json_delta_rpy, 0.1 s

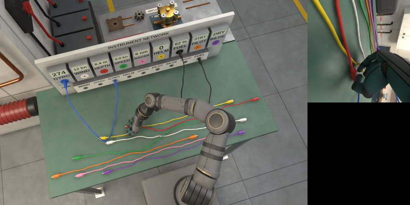R 430 178 7, 35 54 -76, -90 42 -11, 0, tips 12 31 85, 15 51 91, 5 36 61. Base. Camera 71 149 1181, 35 -10 -93, -29 -96 -1

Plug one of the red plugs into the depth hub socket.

{"arm": {"grip": 0.19, "thumb": {"thumb_x": 0.6, "thumb_y": -2.1, "thumb_z": 0.7}, "index": {"index_x": -0.5, "index_y": -0.9, "index_z": -0.4}}}
